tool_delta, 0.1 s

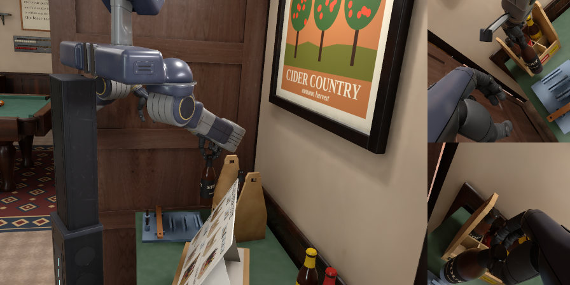R 10 476 1492, 6 100 2, 94 -6 34, 16, tips 15 31 124, 24 61 125, 4 62 125, -10 43 56, -22 42 51. L -259 346 1563, 1 100 -1, -99 0 -11, 31, tips 15 -24 125, 24 -70 125, 7 -70 125, -10 -40 66, -22 -39 59. Base. Camera 788, 2 27 96, 100 -6 0

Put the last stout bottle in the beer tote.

R500504498500500500485t502531487i498485494m501483491r500500500l500500500 L500500500500500500499t500500500m500501500r500500500l500500500 B500500500
